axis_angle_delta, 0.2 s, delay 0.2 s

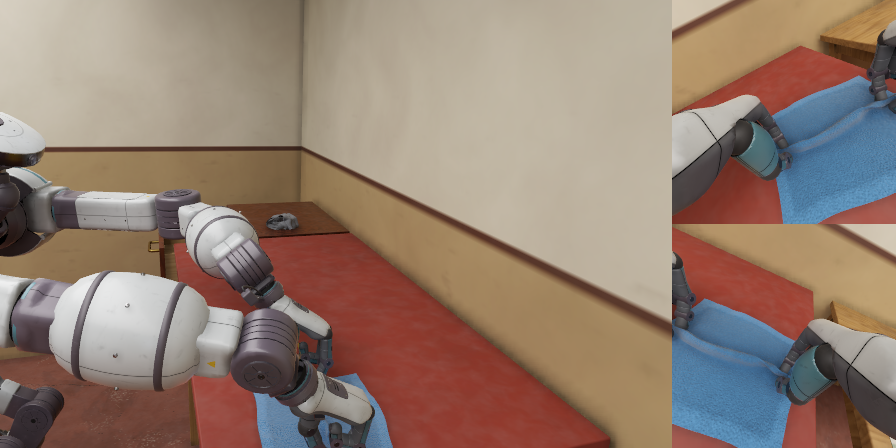R 948 -544 820, -5 16 -99, 99 16 -3, 0, tips 22 45 150, 25 72 152, 9 55 83. L 909 -336 819, 1 -18 -98, -99 -16 2, 0, tips 23 -45 150, 24 -72 152, 9 -54 83. Base. Camera 889 -1244 1379, 7 96 -26, 100 -6 4

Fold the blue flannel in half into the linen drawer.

right position: 0.2 0.0 -0.2; rotation: -0.12 0.99 0.00 0.4; gripper: 1.1; thumb: -0.2 -0.8 0.3; index: -0.1 0.9 0.3; middle: 0.0 0.0 1.0
left position: 0.1 0.0 -0.2; rotation: 0.65 0.70 0.30 0.1; gripper: 0.7; thumb: -0.1 0.8 0.3; index: -0.1 -0.7 0.3; middle: 0.0 -0.1 1.0
base: 0.0 0.0 0.0
